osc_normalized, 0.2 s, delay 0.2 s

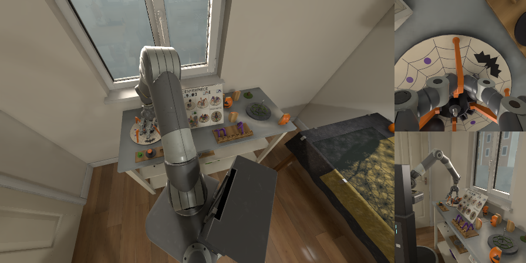R 514 -303 103, 0 11 -99, 5 99 11, 1, tips 0 -14 175, 30 95 176, 0 11 177, -30 95 176. Base. Head -63 53. Camera -26 90 829, 27 -54 -80, -89 -45 0

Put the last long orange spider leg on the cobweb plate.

[0.000, 0.000, 0.000, 0.000, 0.000, 0.000, 0.95, 0.000, -0.059, 0.017, 0.000, 0.000, 0.000, 0.000, 0.075, 0.030, 0.000, 0.000, 0.000, 0.000, 0.000, 0.000, 0.000, 0.000]
